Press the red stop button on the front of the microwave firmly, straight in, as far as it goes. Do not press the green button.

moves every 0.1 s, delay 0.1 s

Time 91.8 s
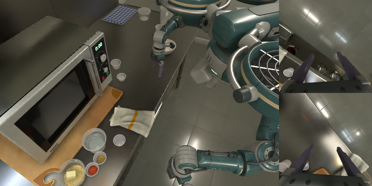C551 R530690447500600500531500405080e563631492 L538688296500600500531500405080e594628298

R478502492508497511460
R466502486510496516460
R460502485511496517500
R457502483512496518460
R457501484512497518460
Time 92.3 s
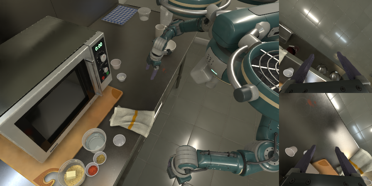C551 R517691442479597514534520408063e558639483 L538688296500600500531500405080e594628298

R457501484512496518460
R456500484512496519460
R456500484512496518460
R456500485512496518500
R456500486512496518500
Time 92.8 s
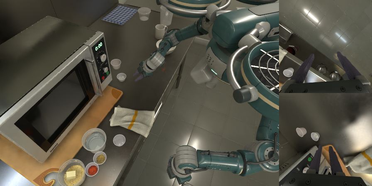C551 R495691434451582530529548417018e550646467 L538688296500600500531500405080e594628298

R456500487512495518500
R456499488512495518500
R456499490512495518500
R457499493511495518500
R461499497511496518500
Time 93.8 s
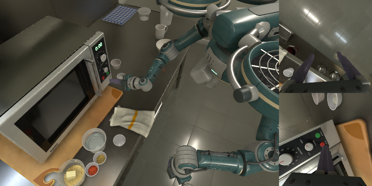C551 R461689428416534543504581442000e544648442 L538688296500600500531500405080e594628298

hold
hold
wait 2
R500501500
R500502500
hold
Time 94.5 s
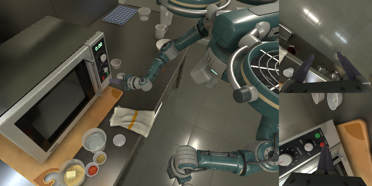C551 R461689428416534542504581442000e544648443 L538688296500600500531500405080e594628298

hold
hold
R490501506
R481502510
R477502512
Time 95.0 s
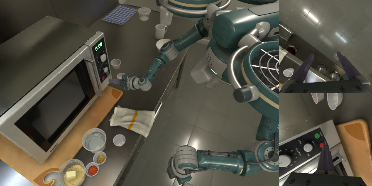C551 R459690430416534542504581442000e544648442 L538688296500600500531500405080e594628298

R482501509
R489500506
R493500503
R494501502
R493500503
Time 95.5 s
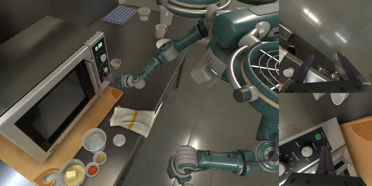C551 R452691433416534542504581442000e542645438 L538688296500600500531500405080e594628298

R492499504
R492500504
hold
R493499504500500500500
R498498500500500500510
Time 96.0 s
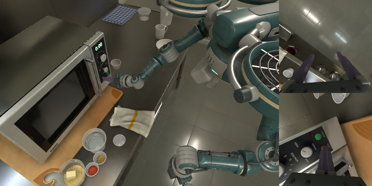C551 R451691434416534543503582442000e542644434 L539688296500600500531500405080e594628298

R498498501500500500505
hold
hold
hold
R502496500500500500540
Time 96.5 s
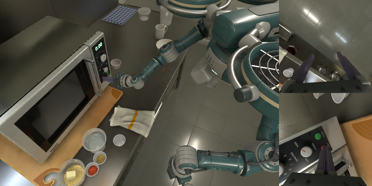C551 R451691433416534543504581442000e542644435 L539688296500600500531500405080e594628298

R510494497500500500540
R523494491500500501540
R535496484500500500540
R541494480500500500540
R541490480500500500540
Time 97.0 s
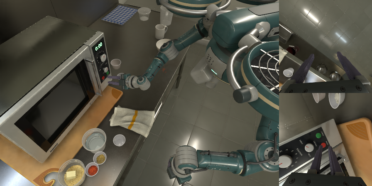C551 R461689429416534542504581442024e544647442 L538688296500600500531500405080e594628298

R535489483501500500540
R528489487501501500540
R517492492500501500533
hold
hold
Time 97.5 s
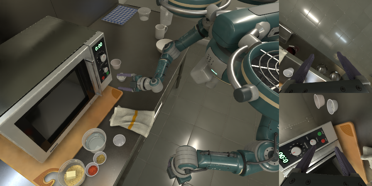C551 R474684422416534542504581442069e547651446 L538688296500600500531500405080e594628298

hold
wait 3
R500499499
hold
hold
hold
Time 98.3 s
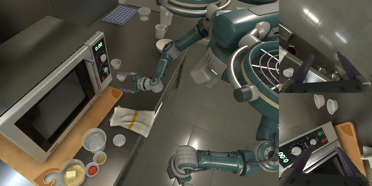C551 R474684422416534543504581442080e547651446 L538688296500600500531500405080e594628298

hold
hold
hold
hold
hold
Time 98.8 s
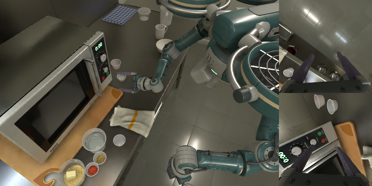C551 R474684422416534543504581442080e547651446 L538688296500600500531500405080e594628298

hold
hold
hold
hold
hold
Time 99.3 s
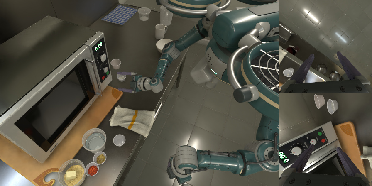C551 R474684422416534543504581442080e547651446 L538688296500600500531500405080e594628298

done
